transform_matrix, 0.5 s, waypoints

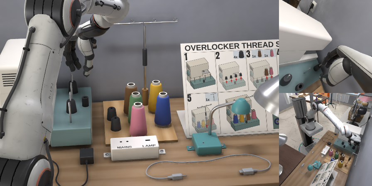R 783 134 160, 12 7 -99, 52 85 12, 34, tips 22 39 177, 34 94 178, 9 94 178, -14 58 92, -30 56 82. Base. Camera -580 -394 746, 88 21 -43, 23 -97 -1
matrix: -0.847 0.519 0.119 0.783 0.528 0.846 0.069 0.134 -0.065 0.121 -0.991 0.160; gripper: 0.034; thumb: 0.022 0.039 0.177; index: 0.034 0.094 0.178; middle: 0.009 0.094 0.178; ring: -0.014 0.058 0.092; little: -0.030 0.056 0.082
base: 0.000 0.000 0.000

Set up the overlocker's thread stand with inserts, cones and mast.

matrix: -0.945 0.265 -0.189 0.746 0.278 0.960 -0.042 0.015 0.171 -0.092 -0.981 0.077; thumb: 0.021 0.038 0.177; index: 0.033 0.094 0.178; ring: -0.014 0.057 0.093; little: -0.030 0.056 0.085
